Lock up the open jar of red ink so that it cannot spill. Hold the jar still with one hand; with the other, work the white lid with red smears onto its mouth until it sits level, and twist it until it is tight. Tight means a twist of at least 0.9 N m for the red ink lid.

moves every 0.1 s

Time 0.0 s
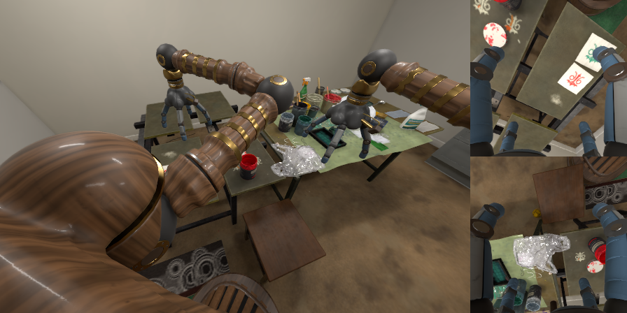C545 R599601368500600500419500559196t500390679i609500679m500609679r391500679e637545274 L442604412501600501508501400196t500610679i610500679m500390679r390500679e527546358

R498500500 L498501500t500499500m500501500r501500500
R497501498503502501500 L504499500502496499500t500494500i494500500m500506500r506500500
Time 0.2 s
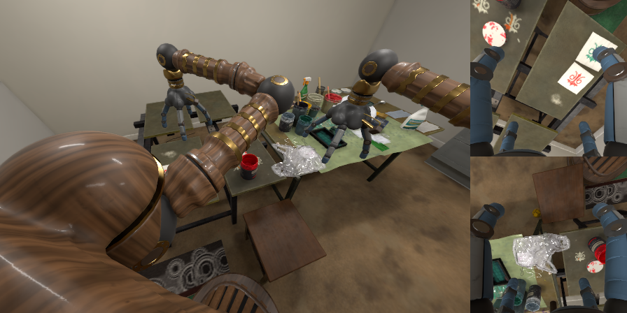C546 R600601367500600500420500559196t500390679i609500679m500609679r391500679e640545271 L443604411501600501509501400196t500609679i610500679m500391679r391500679e529546355

R495504495507506503500 L512498501505489498500t500488500i488500500m500512500r512500500
R487510493512511507500 L523500505508482497500t500489500i488500500m500512500r512500500
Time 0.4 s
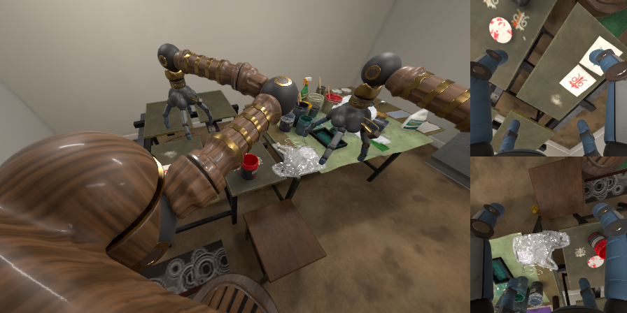C546 R598602367498600507423494564196t500390679i609500679m500609679r391500679e642547269 L446604412503600506519505402182t500601679i601500679m500399679r399500679e531546354

R476517493518516510500 L535504512509474495500t500491500i489500500m500511500r511500500e522506481
R470522493520518513500 L542507517510470493500t500494500i489500500m500511500r511500500e526506476
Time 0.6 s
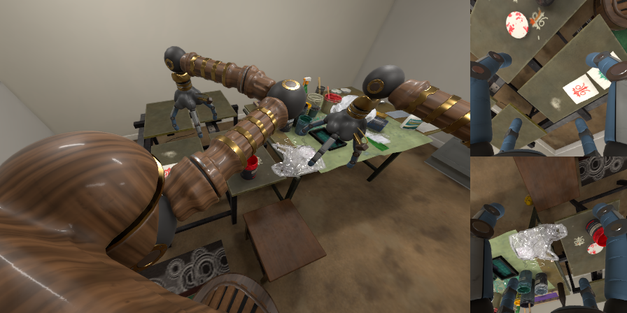C546 R594605367493598518430483570196t500390679i609500679m500609679r391500679e647552263 L452605415504599512535510407173t500597679i596500679m500404679r404500679e535547351

R467522494521517516500 L543509519509470492500t500495500i489500500m500511500r511500500e526508475
R466523495521517518500 L542512519508470491500t500495500i490500500m500510500r510500500e523508476
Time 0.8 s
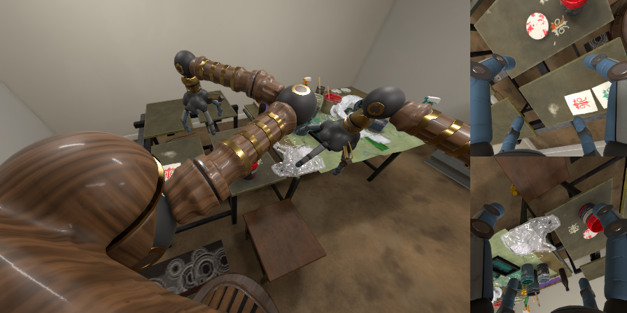C546 R586610366486593534443465574196t500390679i609500679m500609679r391500679e652561256 L461607420506598520556513418162t500593679i589500679m500411679r411500679e540548345

R466524495521516520500 L542515519506470490500t500493500i496500500m500504500r504500500e521509477
R468522495520514520500e511558466 L538516517504473491500t500492500i497500500m500503500r503500500e518510480
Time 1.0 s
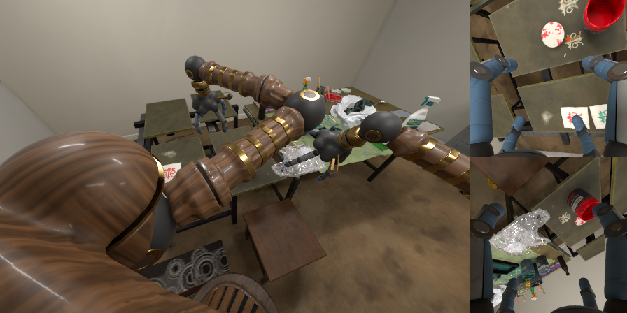C546 R577616366477581554463442572196t500390679i609500679m500610679r391500679e656573249 L473611425508596527577511438153t500588679i585500679m500416679r416500679e545549340

R472520496518511519500e504557469 L532517515503476492500t500499500i493500500m500507500r507500500e514510483
R474519497516509518500e496566472 L528517514502478492500i499500500m500501500r501500500
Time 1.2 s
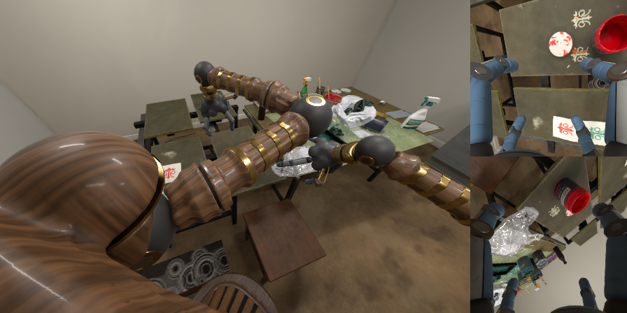C546 R572620366472570565477429567196t500390679i609500679m500610679r391500679e657585243 L480615429508595530588507453148t500586679i581500679m500419679r419500679e548551337

R475519497515508517500e489574472 L525518512501480492500t500498500i500500499
R477518498514508517500e484569473 L523519511500481493500t500489500i487500500m500513500r513500500
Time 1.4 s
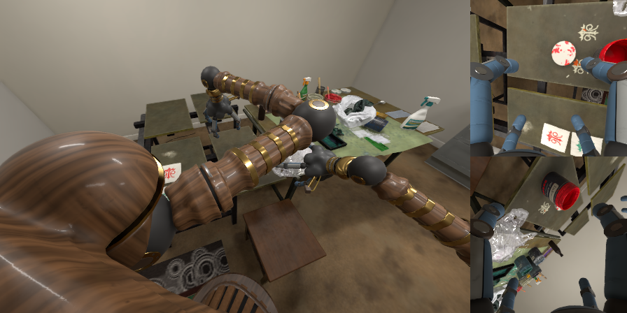C546 R567624366468559574491420559196t500390679i609500679m500610679r391500679e655600237 L486619431509595531594502467148t500586679i582500679m500418679r418500679e550553334

R478517498513507517500e483559474 L522519510500482493500t500497500i501500500m500499500r499500500
R477518498513506518500e480554473 L521521511499481493500t500499500
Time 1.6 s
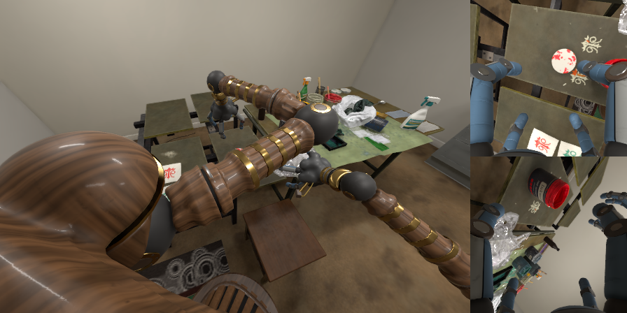C546 R563626366466550579501416554196t500390679i609500679m500610679r391500679e651613231 L490622433510594532597498477136t500580679i575500679m500425679r425500679e551554333

R476520499514505519500e474556471 L521525511498479493500t500503500
R475521499514505520500e466560469 L520528510497478493500
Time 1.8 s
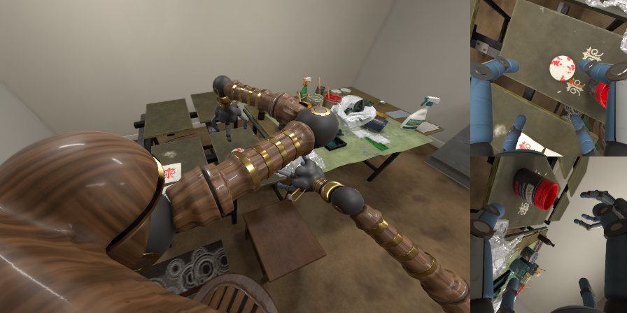C546 R557631366463533587519411542196t500390679i609500679m500610679r391500679e645625225 L496629436509595531600491497145t500583679i582500679m500418679r418500679e552556332

R475522499514504521500e461558470 L518530509496478494500
R475522500513503521500e456554472 L516531508496478494500
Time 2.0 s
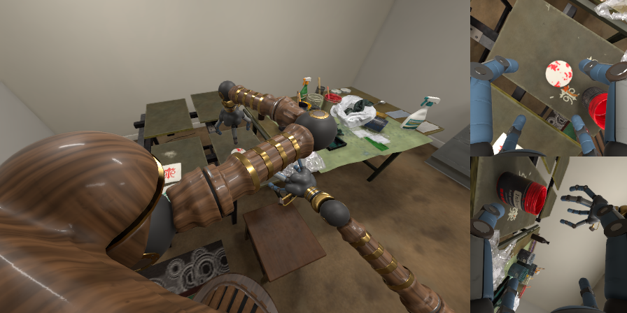C546 R553634366461522590531411535196t500390679i609500679m500610679r391500679e637638218 L499634438508595530599488510146t500583679i582500679m500418679r418500679e552559332

R476522501512502520500e449552475 L514531507496478494500
R477522502512501519500 L511532506495479495500
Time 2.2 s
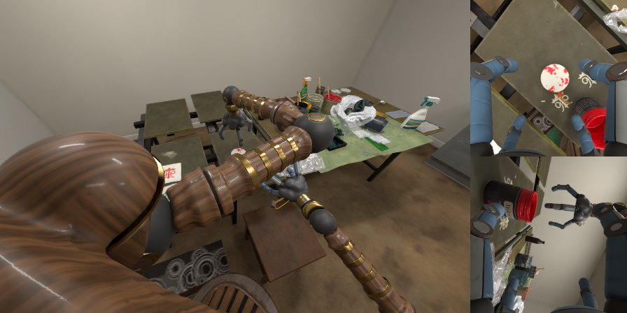C546 R547639367460504592548416524196t500390679i609500679m500610679r391500679e626650212 L503643440508596527594484531146t500583679i583500679m500418679r417500679e552561332

R478522502512500519500 L509533505494479496500
R477525504512498521500 L508537505492476496500
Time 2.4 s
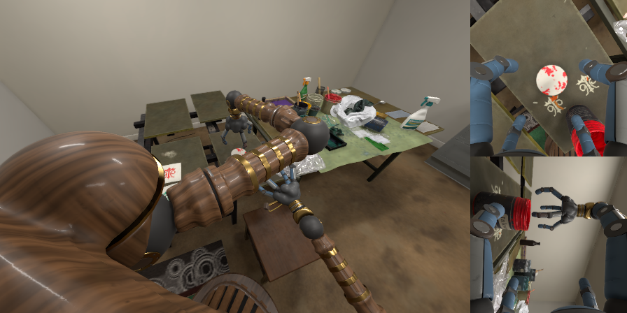C545 R544642367461493592557420519196t500390679i609500679m500610679r391500679e612660208 L505648441506597524589483543146t500583679i583500679m500418679r417500679e551565334

R475529507513497524500e470517498 L508543504491473496500e488518515
R478528508511497520500e451521509 L505541503492477497500e488517515
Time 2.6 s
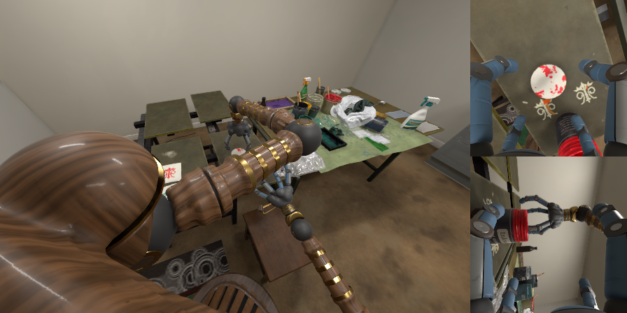C546 R538647369460477589570429513196t500390679i610500679m500610679r391500679e604665208 L507660442505598517575486565146t500583679i583500679m500418679r417500679e549569337

R484528511510499518500e451519512 L503534501495485498500e490517511
R485522506 L500523500497492499500
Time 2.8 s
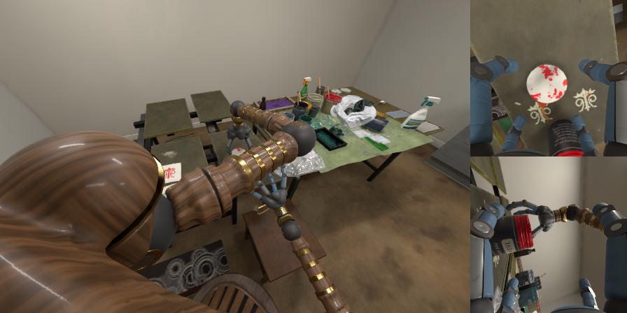C546 R535654371463466587578438510196t500390679i609500679m500610679r391500679e593669210 L507667441504599513568487572146t500583679i583500679m500418679r417500679e547572339

R494510503501500502500 L499513499
R498504501 L500506498
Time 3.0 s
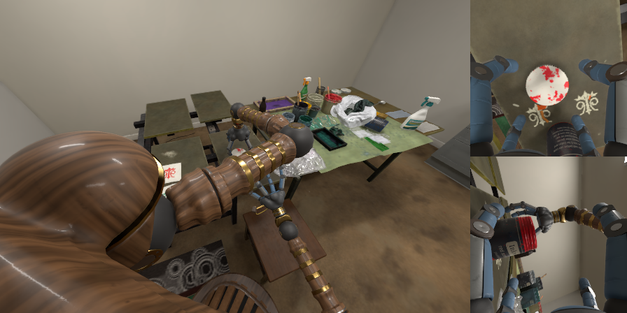C546 R534655371463466586578438509196t500390679i610500679m500610679r391500679e590670211 L508670442504599513567488573146t500583679i583500679m500418679r417500679e546574340

R500501500500500500500
hold
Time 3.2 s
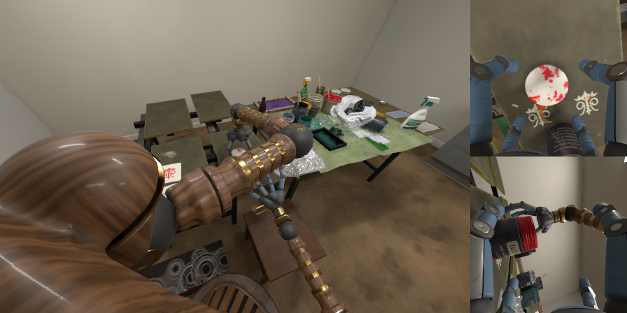C546 R534656372463466586578439509196t500390679i610500679m500610679r391500679e590670212 L508670442504599513567488573146t500583679i583500679m500418679r417500679e546574340

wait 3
L499499499
R499499498
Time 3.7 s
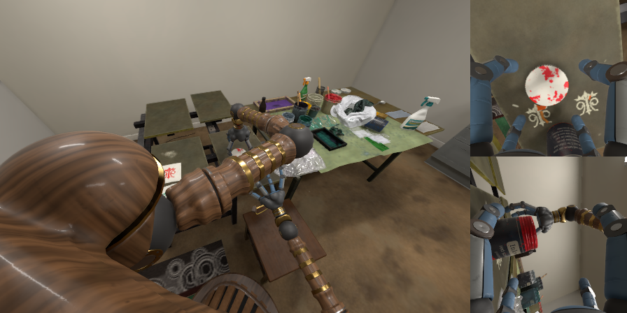C546 R534656372463466586578438509196t500390679i610500679m500610679r391500679e590670211 L507670442504599513567488573146t500583679i583500679m500418679r417500679e546574340

L499498499
R499499499
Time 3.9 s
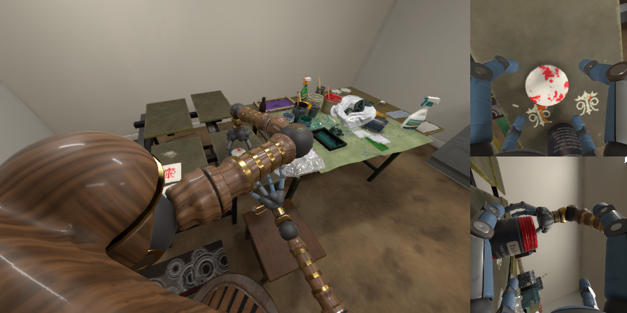C546 R534656371463466586578438509196t500390679i610500679m500610679r391500679e590670211 L507670442504599513567488573146t500583679i583500679m500418679r417500679e546574340

L499499499
hold
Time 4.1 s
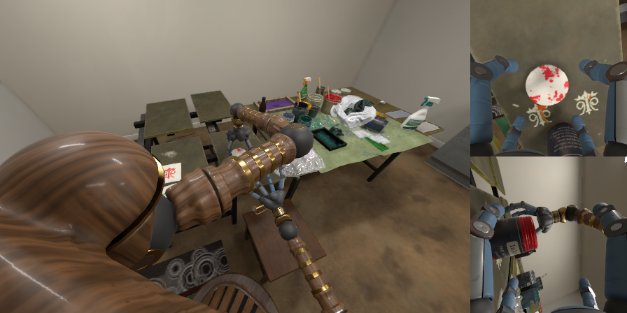C546 R534656372463466586578438509196t500390679i610500679m500610679r391500679e590670211 L507670442504599513567487573146t500583679i583500679m500418679r417500679e546574340

R498500501 L499501499t500494500i497500500m500503500r503500500
R496502506 L499504499498500501500t500493500i495500500m500504500r504500500
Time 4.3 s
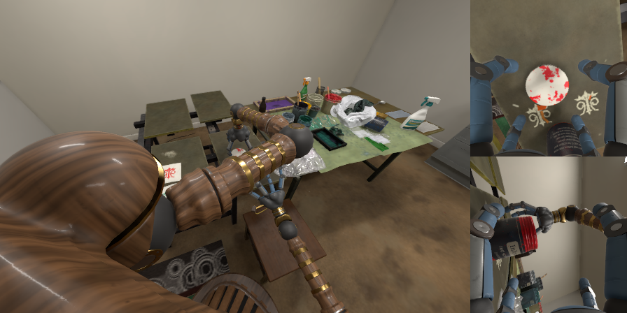C546 R533656372463466586578438509196t500390679i609500679m500610679r391500679e590670212 L507670442504599513567488573144t500582679i582500679m500418679r418500679e546574340

R494503512 L499509499495500501500m500504500r504500500
R492504518 L499513500493500502500t500498500i495500500m500504500r504500500
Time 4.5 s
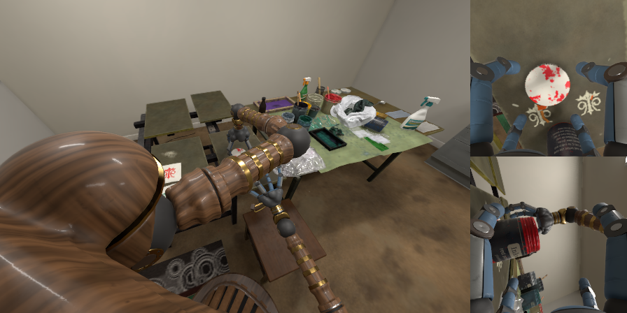C545 R532657376463466586578438509196t500390679i610500679m500610679r391500679e589670215 L507673442503600508567492573136t500576679i578500679m500421679r421500679e545576342

R489503522 L499516500493500502500i495500500m500504500r504500500
R489502523 L500517500494500501500i495500500m500504500r505500500
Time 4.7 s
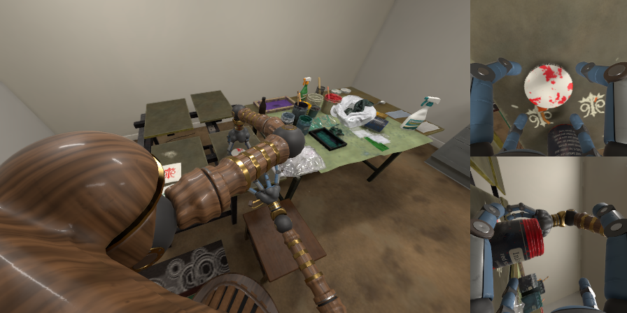C546 R529657381463466586578438509196t500390679i609500679m500610679r391500679e587669220 L507677441501600503568497574134t500576679i575500679m500423679r423500679e542578344

R489501523e496494529 L499516500496500501500t500499500i495500500m500504500r505500500e489509510
R490500523 L500515499t500497500i495500500m500505500r505500500
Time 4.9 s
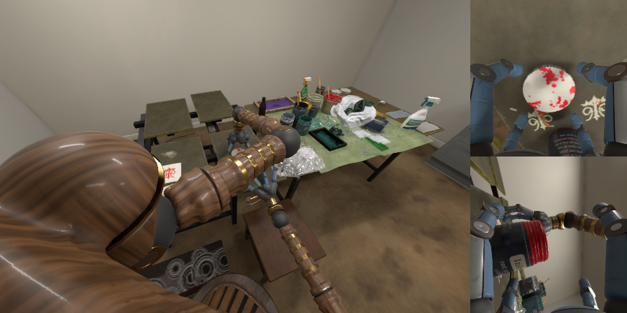C546 R527658386463466586578438509196t500390679i610500679m500610679r391500679e586668225 L507680441500600500568500574131t500576679i573500679m500425679r426500679e540580346

R491499522 L500514499t500496500i495500500m500505500r505500500
R492499517 L499512499500500500500t500496500i495500500m500505500r505500500
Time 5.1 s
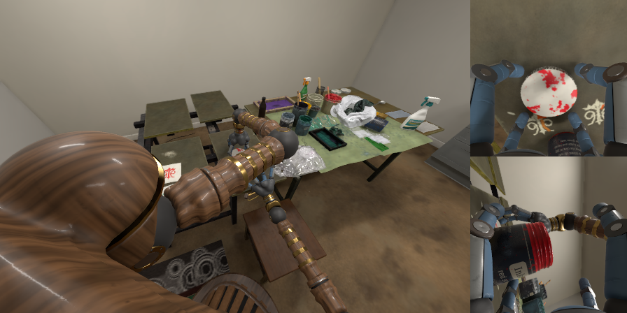C546 R525658391463466586578438509196t500390679i609500679m500610679r391500679e585667231 L507684441500600500568500574125t500573679i570500679m500428679r429500679e539582346

R494499511 L499507499t500496500i495500500m500505500r505500500
R497499505 L500503498t500495500i495500500m500505500r505500500
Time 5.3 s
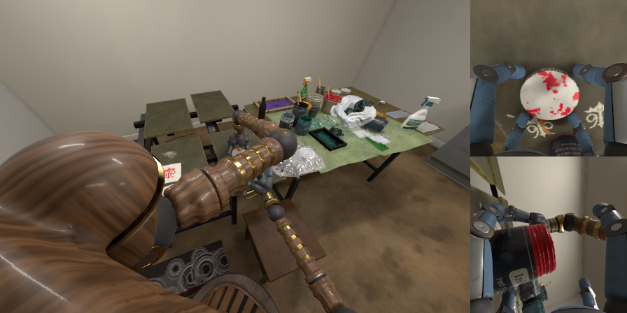C546 R524658393463466586578438509196t500390679i610500679m500610679r391500679e584666234 L507685441500600500568500574122t500572679i568500679m500430679r431500679e539584346

Lt500495500i495500500m500505500r505500500
Lt500495500i495500500m500505500r505500500
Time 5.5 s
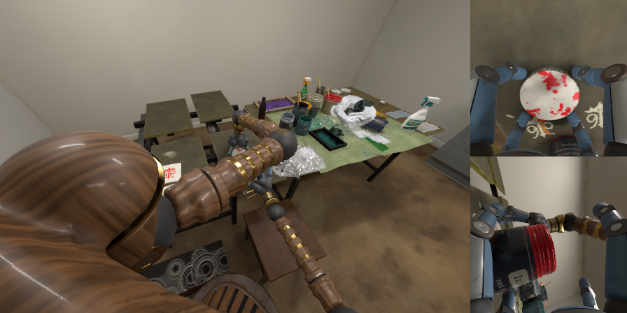C546 R524658394463466586578438509196t500390679i610500679m500610679r391500679e583666235 L507685441500600500568500574114t500568679i564500679m500434679r434500679e539584346

L500500499t500495500i495500500m500505500r505500500
Lt500495500i495500500m500505500r505500500
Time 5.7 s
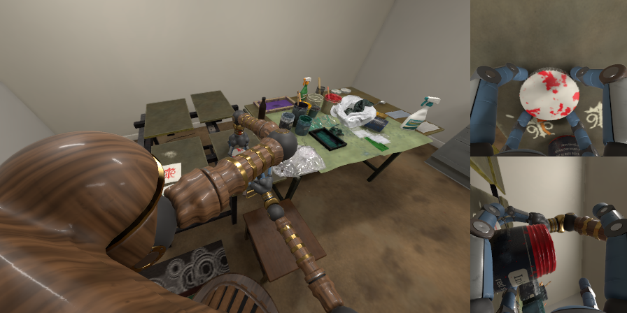C546 R524658394463466586578438509196t500390679i610500679m500610679r391500679e583666235 L507685441500600500568500574109t500565679i562500679m500436679r437500679e539584346

Lt500494500i495500500m500505500r505500500
Lt500494500i495500500m500505500r505500500
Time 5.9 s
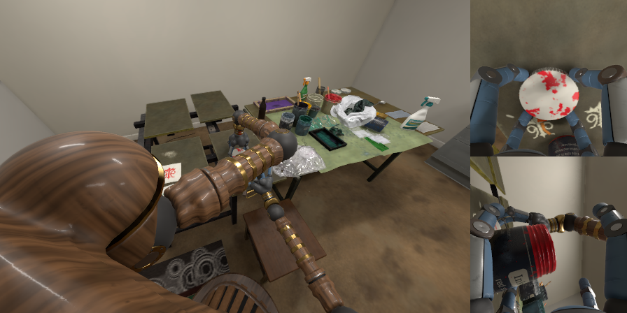C546 R524658394463466586578438509196t500390679i610500679m500610679r391500679e583666235 L507685441500600500568500574105t500563679i561500679m500438679r438500679e539584346

Rt500498499i504500498m500504498r503500501 Lt500499500i499500500m500506500r501500500
Rt500506502r504500501 Lt500498499i497500499m500502499r503500499
Rt500506502i504500498m500504498r504500501 Lt500494498i493500498m500507498r508500498
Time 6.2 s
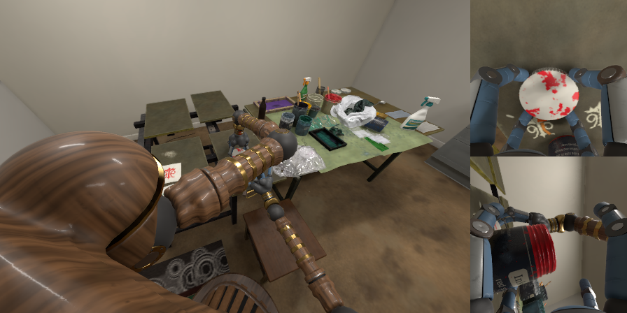C546 R524658394463466586578438509196t500390679i612500678m500612678r392500680e583666235 L507685441500600500568500574103t500562679i560500679m500440679r439500679e539584346

Ri504500498m500504498r504500501 Lt500492498i491500498m500508498r509500498
Rt500506502i504500498m500504498r504500501 L500499499t500493499
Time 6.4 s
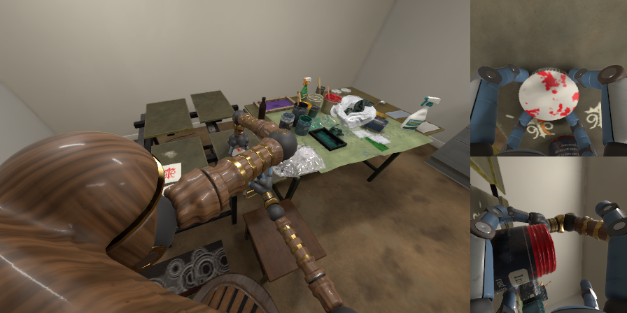C546 R524658394463466586578438509196t500395681i614500677m500614677r395500680e583666235 L507685441500600500568500574101t500561679i560500678m500440679r439500679e539584346

Rt500506502i504500498m500504498r505500501 Lt500494499i492501499
Rt500506502i504500498m500504498r505500501
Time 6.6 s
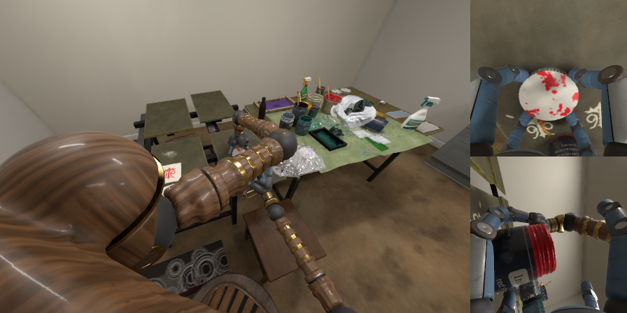C546 R524658394463466586578438509196t500399682i616500676m500616676r397500681e583666235 L507685441500600500568500574101t500561679i560499679m500440679r440500679e539584346

Rt500506502i504500498m500504498r505500501 Lr508501499
Rt500506502i504500498m500504498r505500501
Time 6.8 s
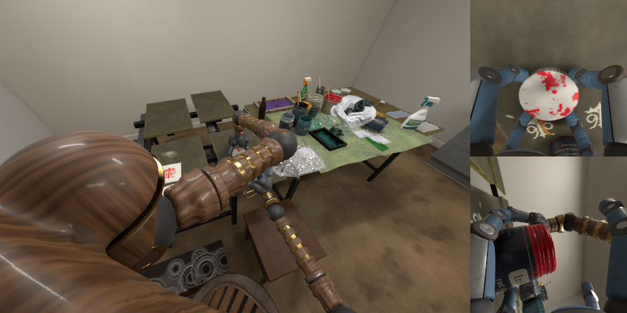C546 R524658394463466586578438509196t500402683i618500675m500619674r400500681e583666235 L507685441500600500568500574101t500561679i560500679m500440679r440500679e539584346

Rt500506502i504500498m500504498r504500501
Rt500506502i504500498m500504498r503500501
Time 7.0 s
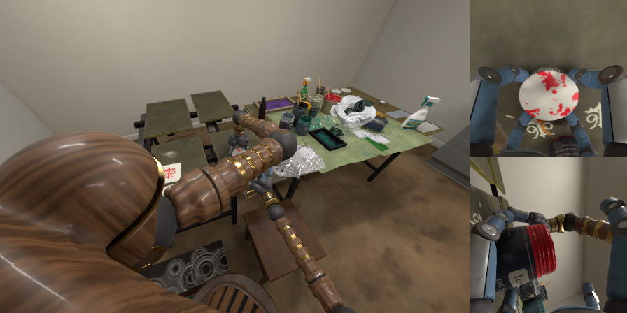C546 R524658394463466586578438509195t500406684i621500673m500621673r403500682e583666235 L507685441500600500568500574101t500561679i560500679m500440679r440500679e539584346

Rt500506502i504500498m500504498r503500501
Rt500506501i504500498m500504498r503500501
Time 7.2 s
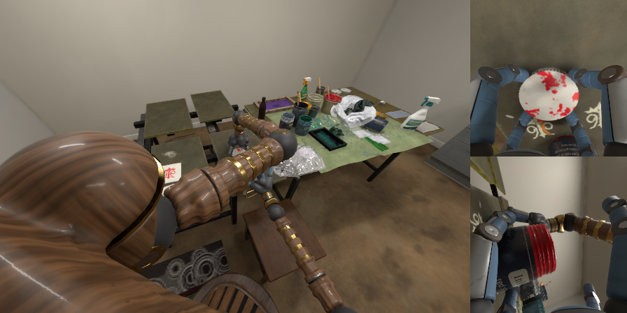C546 R524658394463466586578438509193t500410685i623500672m500623672r404500682e583666235 L507685441500600500568500574101t500561679i560500679m500440679r440500679e539584346

Rt500506501i504500498m500504498r503500501
Rt500506501i504500498m500504498r503500501
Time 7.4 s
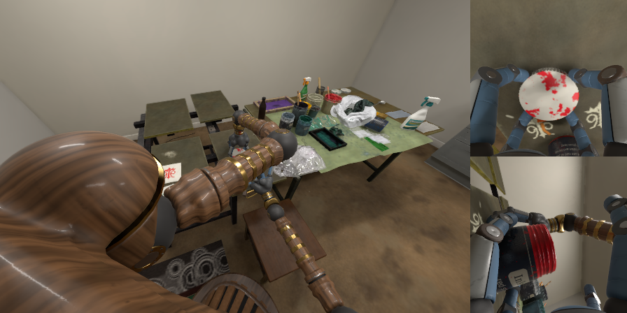C546 R524658394463466586578438509192t500414686i625500671m500625671r406500683e583666235 L507685441500600500568500574101t500561679i560500679m500440679r440500679e539584346

Rt500506501i504500498m500504498r503500501
Rt500506501i503500498m500503498r503500501
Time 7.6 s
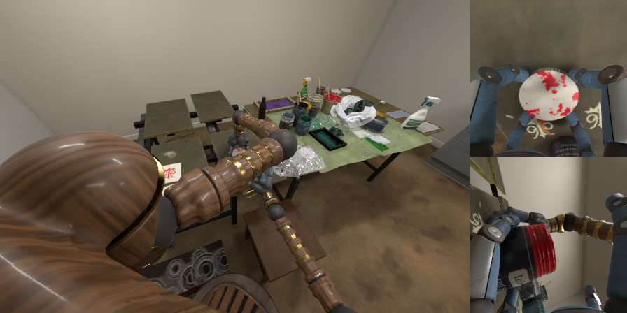C546 R524658394463466586578438509191t500417687i627500670m500628670r408500683e583666235 L507685441500600500568500574101t500561679i560500679m500440679r440500679e539584346

Rt500506501r503500501
Rt500506501i502500499r503500501
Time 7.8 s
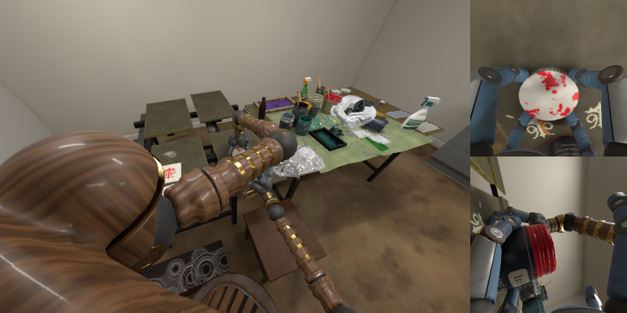C546 R524658394463466586578438509189t500420687i629500669m500629669r409500684e583666235 L507685441500600500568500574101t500561679i560500679m500440679r440500679e539584346

Rt500506501i502500499m500502499r503500501
R501499499t500506500i502500498m500503498r504500500
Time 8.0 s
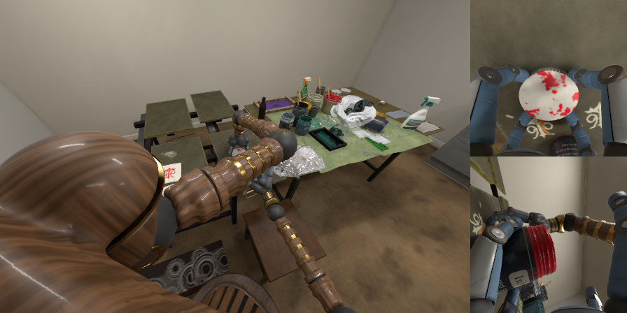C546 R524658393463466586578438509186t500424688i630500668m500629669r411500684e583666235 L507685441500600500568500574101t500561679i560500679m500440679r440500679e539584346

Rt500506501r504500501
Rt500506501i501500499r504500501 Lt500492498i489502498m500511498r512501498
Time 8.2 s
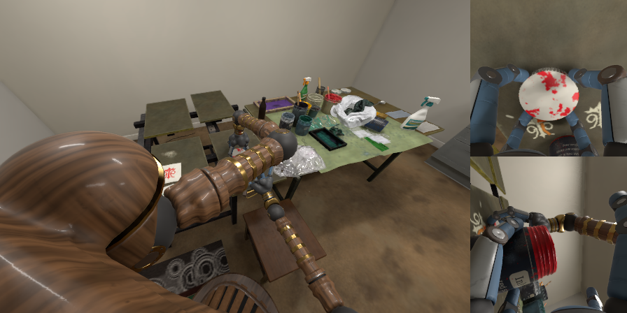C546 R524658394463466586578438509187t500425688i631500668m500631667r412501684e584666235 L507685441500600500568500574101t500561679i560500679m500440679r440500679e539584346

Rt500506501i504500498m500502499r503499501 L500494499500497500500t500481495i474502493m500526493r526501493
Rt500506500i504500497m500502498 L500488499500494500500t500469491i458501485m500542485r542501485
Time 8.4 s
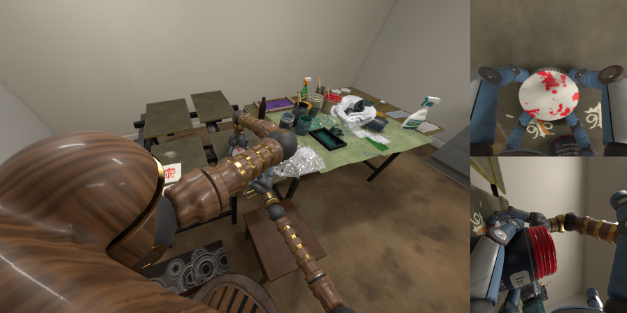C546 R524658394463466586578438509186t500426689i631500667m500632667r412501685e584666235 L507685441500600500567500574101t500561679i559500679m500440679r440500679e539583346

Rt500506500 L500478498500490500500t500464488i451501480m500548480r549500480
L500468496500487500500e505482499
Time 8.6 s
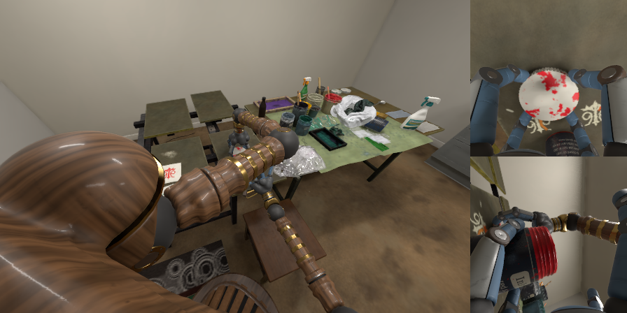C546 R524658393463466586578438509186t500428689i634500665m500633666r411501685e584666235 L507681441500600500561500579099t500559678i558499678m500441678r441500678e540581346

Ri503500498m500503498 L501458493500485500500e508475496
L503454490500485500500i452502480e510475493
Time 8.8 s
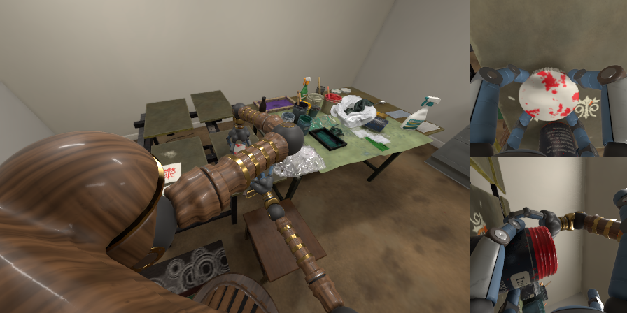C546 R524658393463466586578438509186t500428689i635500664m500634665r411501685e584666234 L507672440500600500552500586098t500559678i558499678m500441678r441500678e542575344

L505454486500486500500e512476489
L506456480499486500500e514477485
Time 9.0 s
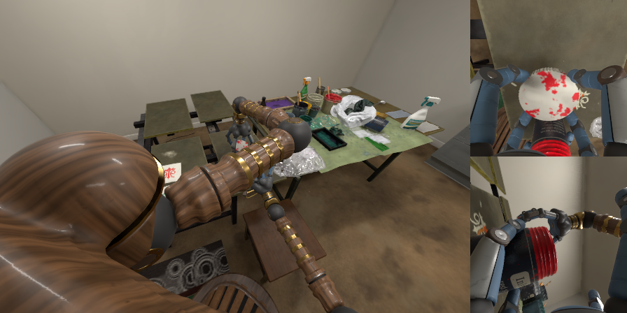C546 R524658393463466586578438509188t500428689i637500663m500636664r411501685e584666235 L508662437501600501542499591098t500559678i558499678m500441678r441500678e545570341

Re499500502 L509461473499485501500e517479479
L511468466499485501500e520483472
